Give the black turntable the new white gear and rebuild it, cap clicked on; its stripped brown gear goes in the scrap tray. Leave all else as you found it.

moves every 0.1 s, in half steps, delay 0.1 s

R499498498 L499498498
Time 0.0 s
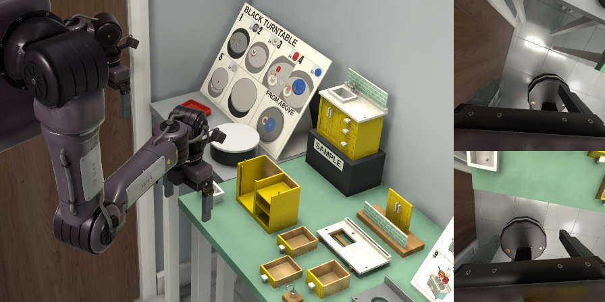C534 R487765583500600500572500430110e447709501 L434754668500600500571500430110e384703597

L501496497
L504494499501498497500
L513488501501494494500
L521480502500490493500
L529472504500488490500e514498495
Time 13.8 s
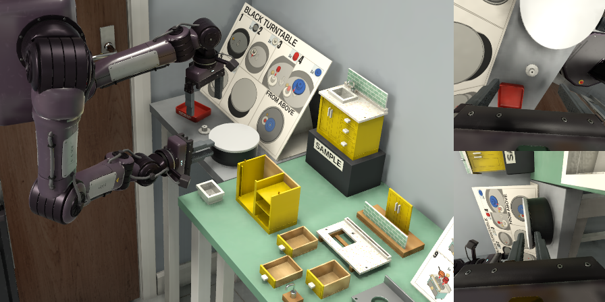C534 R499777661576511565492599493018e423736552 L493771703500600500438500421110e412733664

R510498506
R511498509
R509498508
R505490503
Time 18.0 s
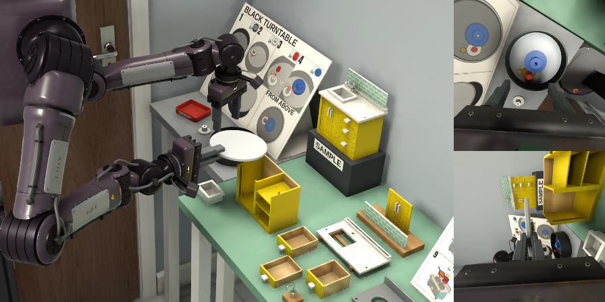C534 R505747613575511565492599493007e423718502 L509772679500600500439500421070e421730662

L514524480499498497500
L501518494
L497506498
hold
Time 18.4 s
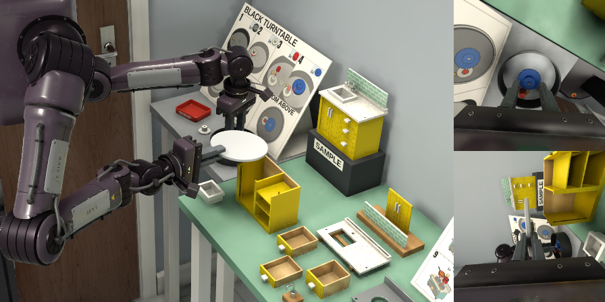C534 R506747613575511565492599493007e423718502 L514776673500600500440500420036e424728660

hold
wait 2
R496498502 L499498502
L498498503
hold
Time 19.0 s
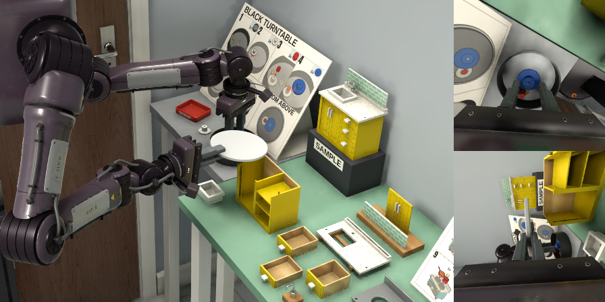C534 R505747613575511565492599493007e423718502 L514776673500600500440500420036e424728660

hold
hold
L497516501
L496532502
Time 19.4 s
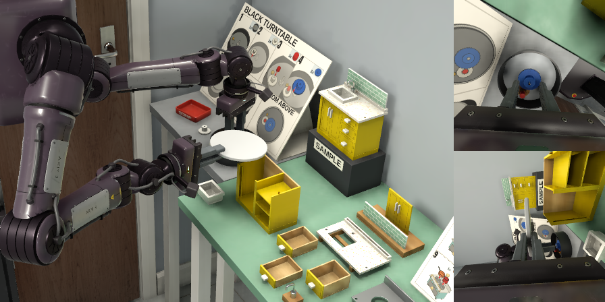C534 R505747613575511565492599493007e423718502 L514776674500600500440500420036e424728660

L497532501
L497522501
L496510500
R497500501 L497502501500500500500
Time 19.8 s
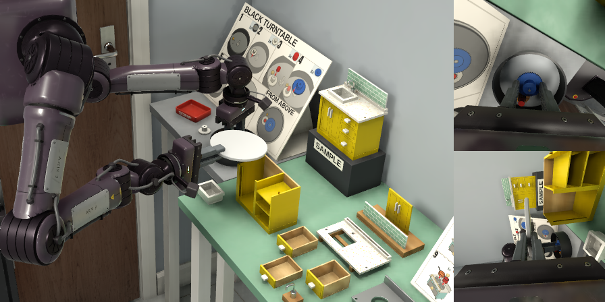C534 R505747613575511565492599493007e423718502 L513783674500600500440500420036e424729660

hold
L498498499500500500464
hold
hold
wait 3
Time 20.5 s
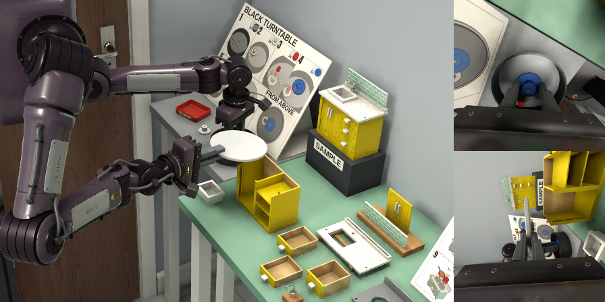C534 R505747613575511565492599493007e423719502 L513783673500600500440500420036e424729660

hold
hold
hold
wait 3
L499484502
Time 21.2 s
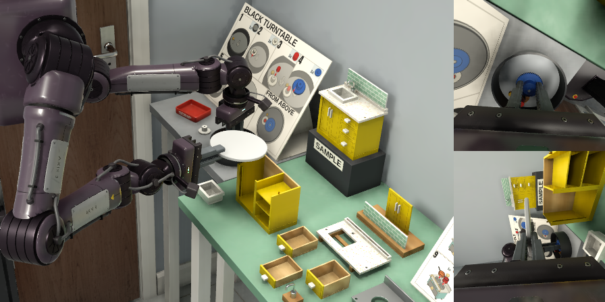C534 R505747613575511565492599493007e423719502 L513783673500600500440500420023e424729660

L499470502
L497460501
L496460507
L492468534
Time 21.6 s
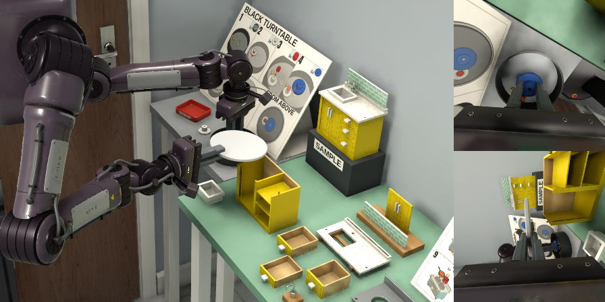C534 R505747613575511565492599493007e423719502 L513777674500600500440500420023e424728660

L489480567
L484490590
L483502597
L484526583
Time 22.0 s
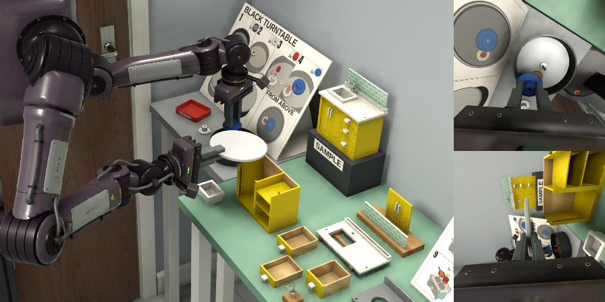C534 R505747613575511565492599493007e423719502 L511773689500600500440500420023e425728665

L488550560
L493560533
L497558510
L498542499
